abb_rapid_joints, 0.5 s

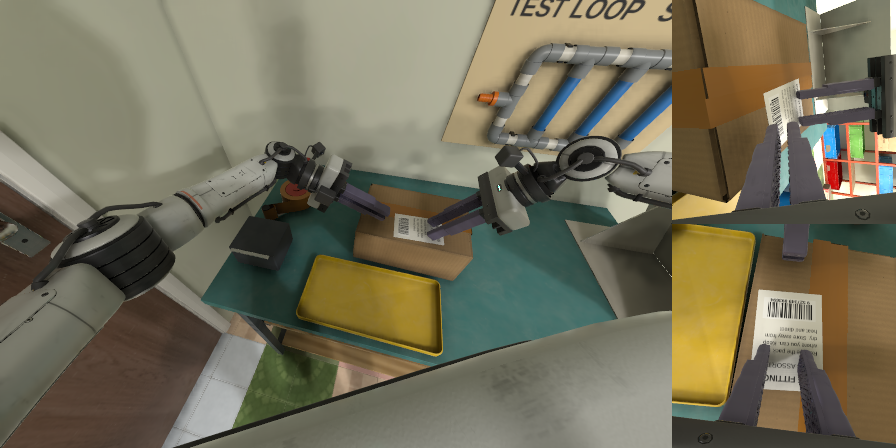R joints 60 93 -71 117 -69 52 -46, 406 -320 932, 29 49 -82, 86 -51 0, 30. L joints 72 -5 -82 40 -42 70 1, 464 -210 952, -40 -82 -42, -19 -38 91, 8. Torso joints 372. Base. Head -14 50. Camera 144 -18 1336, 62 -16 -77, -24 -97 0
T_ROB_R: MoveAbsJ [59.9,93.1,-71.2,117.1,-69.2,52.1,-45.5], vmax, fine, tool0;
T_ROB_R: g_MoveTo 29.9;
T_ROB_L: MoveAbsJ [72.4,-4.7,-82.2,40.2,-42.1,69.7,0.9], vmax, fine, tool0;
T_ROB_L: g_MoveTo 8.4;
Set_torso [371.7];
Set_base [0.0,0.0,0.0];
Set_head [-14.0,50.1];

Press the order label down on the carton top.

T_ROB_R: MoveAbsJ [61.2,90.1,-69.4,117.8,-72.1,54.1,-39.9], vmax, fine, tool0;
T_ROB_R: g_MoveTo 29.8;
T_ROB_L: MoveAbsJ [80.3,3.7,-81.6,46.1,-37.9,75.0,5.5], vmax, fine, tool0;
T_ROB_L: g_MoveTo 48.4;
Set_torso [372.9];
Set_base [0.1,0.1,0.0];
